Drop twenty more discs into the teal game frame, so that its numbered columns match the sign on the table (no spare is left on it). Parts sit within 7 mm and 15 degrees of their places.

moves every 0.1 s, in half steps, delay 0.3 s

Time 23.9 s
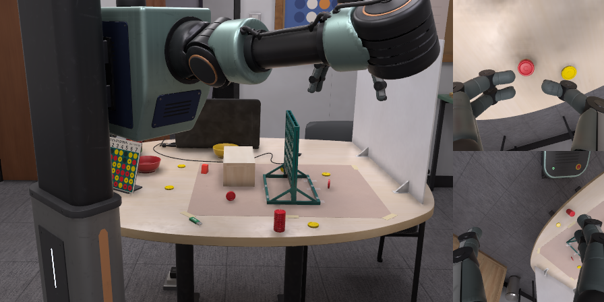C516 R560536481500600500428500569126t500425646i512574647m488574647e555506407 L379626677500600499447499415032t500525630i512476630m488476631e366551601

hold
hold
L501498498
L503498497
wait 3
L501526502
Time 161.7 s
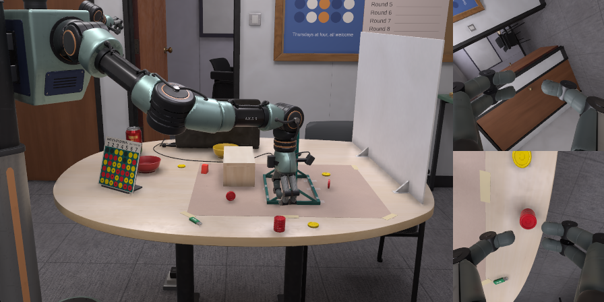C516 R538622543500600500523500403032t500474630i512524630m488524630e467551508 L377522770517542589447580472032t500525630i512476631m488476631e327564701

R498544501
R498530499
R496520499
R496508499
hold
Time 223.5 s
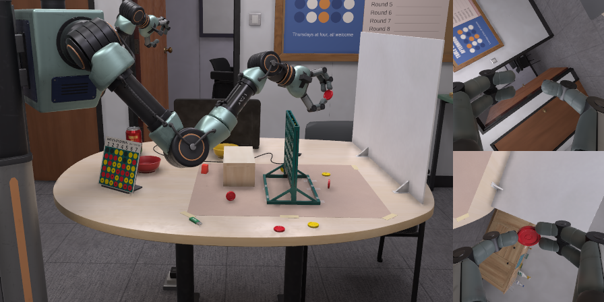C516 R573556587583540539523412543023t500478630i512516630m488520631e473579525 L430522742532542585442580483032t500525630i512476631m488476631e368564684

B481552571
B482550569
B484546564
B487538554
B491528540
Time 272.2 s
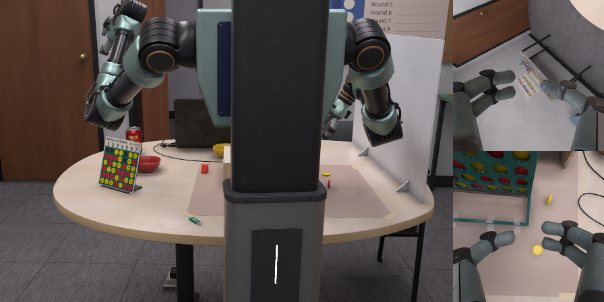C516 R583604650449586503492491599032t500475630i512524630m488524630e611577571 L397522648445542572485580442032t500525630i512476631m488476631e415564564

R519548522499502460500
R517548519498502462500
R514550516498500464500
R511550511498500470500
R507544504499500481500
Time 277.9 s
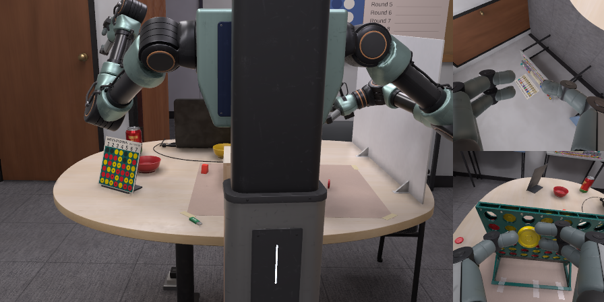C516 R566578609407536501495485599022t500479630i512516630m488520631e646564535 L397522647445542572485580442032t500525630i512476631m488476631e415564564

R461484445507500533500t500506496i500499500
R464498457506500524500
R472512475503500513500
R480516490
R490508497
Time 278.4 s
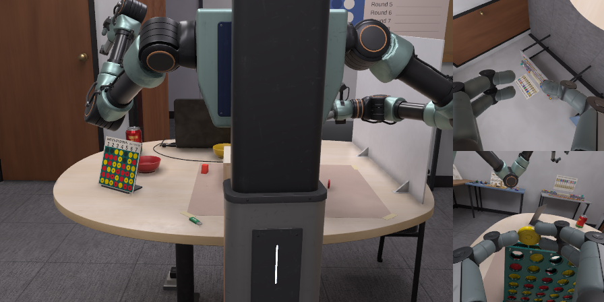C516 R557571595400504502501479598022t500479630i512515629m488520631e651556524 L397522647444542572485580442032t500525630i512476631m488476631e416564564

hold
hold
hold
R499498498501498488500
R499496498500496477500
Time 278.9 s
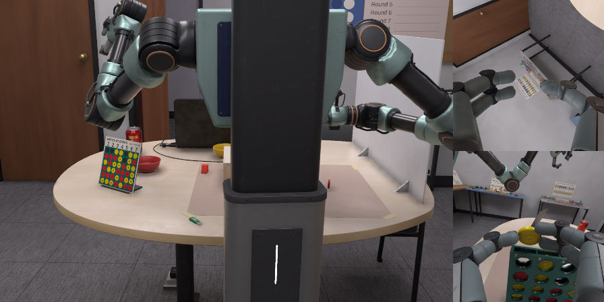C516 R553573593400501502502479598022t500479629i512515630m488520631e644567520 L397522648445542572485580442032t500525630i512476631m488476631e416564565

R499496498501496473500
R497498497500496477500
R497498497499496481500
R499498498500498485500
R501498498500498492500
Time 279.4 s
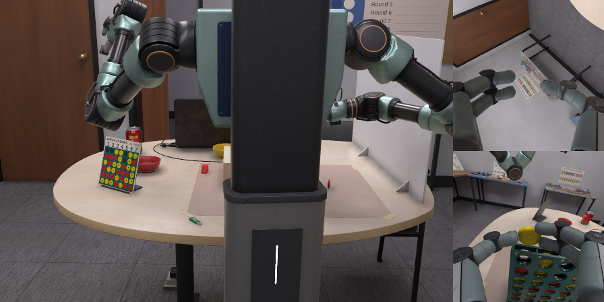C516 R553573593401516499496479598022t500479629i512515630m488520631e648561523 L397522648444542572485580442032t500525630i512476631m488476631e416564565

hold
hold
R499498496
hold
R499502496
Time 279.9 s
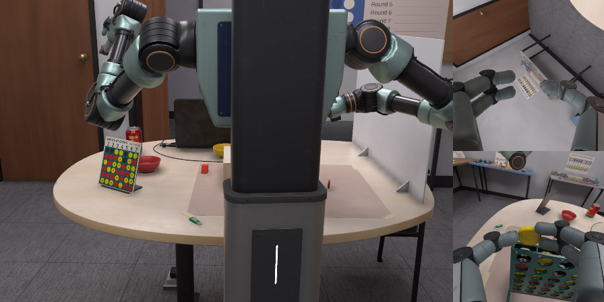C516 R553573593403524497492480598022t500479629i512515630m488520631e649559526 L397522648445542572485580442032t500525630i512476631m488476631e416564565

R500508494
R501510496
R501508496
R501506498t500505497i500500501m500493496
R501504498
R501502498
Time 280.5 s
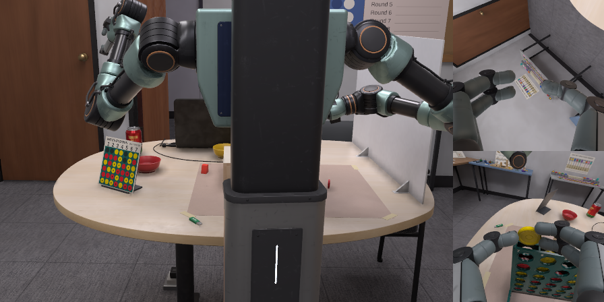C516 R552575593403524497492480598022t500479629i512515630m488520631e648560525 L397522648445542572485580442032t500525630i512476631m488476631e416564565

hold
hold
hold
R501496498t500503499m500496499
R501494498t500500501m500499500
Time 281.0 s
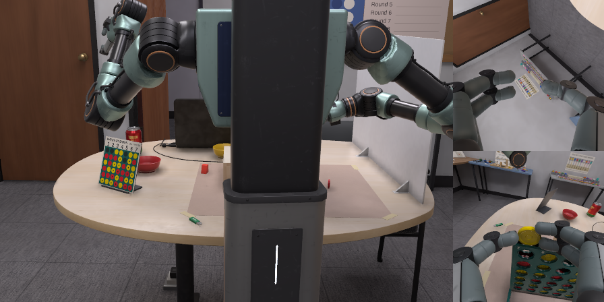C516 R552576593403524497492480598022t500479629i512516630m488520631e647562524 L397522648445542572485580442032t500525630i512476631m488476631e416564565

Rt500498500i500502500m500502500
R501496496t500497500i500503500m500503500
R505490495t500496499i500506500m500505500
R510484494t500490501i500513500m500510500
R510470493501496504500t500492501i500512500m500508499
R507456491500494508500
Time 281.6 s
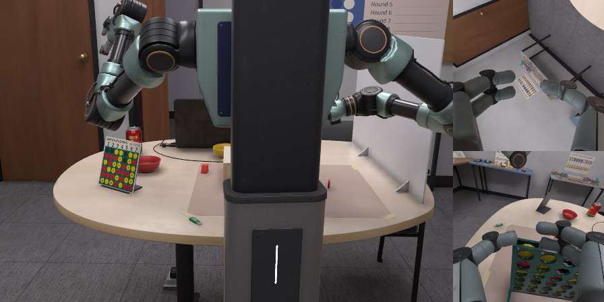C516 R553575593403524497492480598026t500477630i512518630m488522631e648561525 L397522648445542572485580442032t500525630i512476631m488476631e416564565

R491442487499488512500
R477438485496486513500t500499499
R477446485496486513500t500500499
R487460486497490510500
R494478490
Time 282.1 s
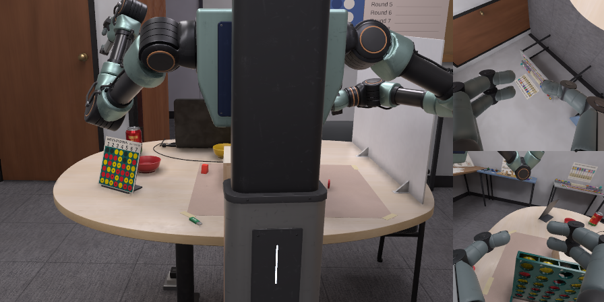C516 R553565591402518491487480597045t500468630i512530631m488531630e653551529 L397522648444542572485580442032t500525630i512476631m488476631e416564565

hold
hold
hold
hold
hold
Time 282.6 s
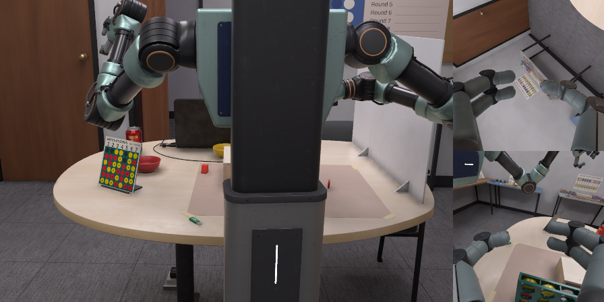C516 R550558589402512485483481597046t500468629i512530631m488531630e649558530 L397522648445542572485580442032t500525630i512476631m488476631e416564565

hold
hold
hold
hold
hold
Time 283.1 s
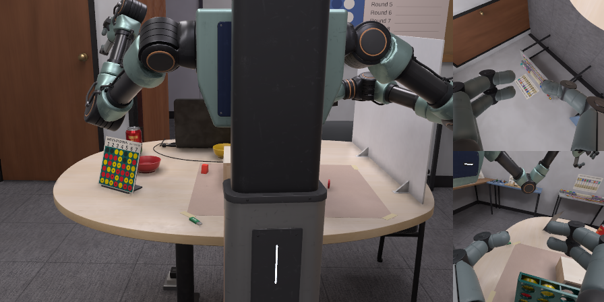C516 R550558589402512485483481597046t500468629i512530631m488531630e649559530 L397522648445542572485580442032t500525630i512476631m488476631e416564565

hold
hold
hold
hold
hold
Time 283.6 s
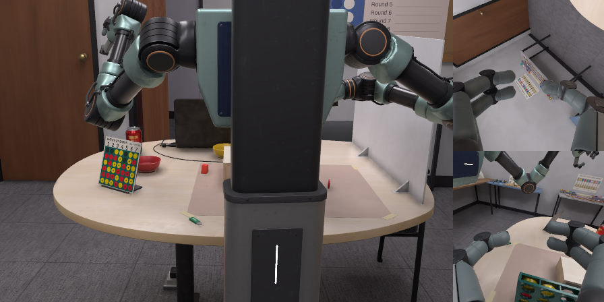C516 R550558589402512485483481597046t500468629i512530631m488531630e649559530 L397522648445542572485580442032t500525630i512476631m488476631e416564565

done
